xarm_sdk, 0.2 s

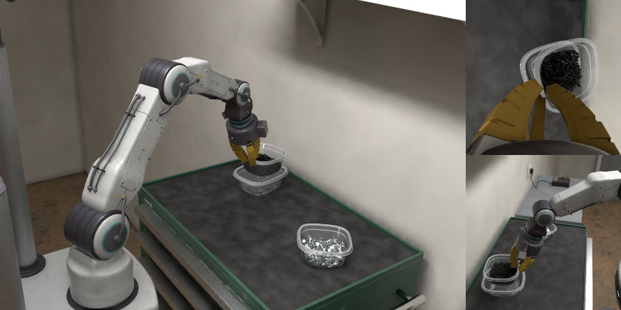R 579 183 112, 35 12 -93, 92 17 36, 6. Camera -234 -910 754, 51 75 -42, 83 -55 3
arm.set_servo_cartesian([578.9, 182.8, 111.7, 158.6, -2.9, 101.8])
arm.set_gripper_position(54)

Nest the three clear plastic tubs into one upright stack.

arm.set_servo_cartesian([580.0, 183.2, 94.1, 158.1, -2.9, 102.2])
arm.set_gripper_position(12)
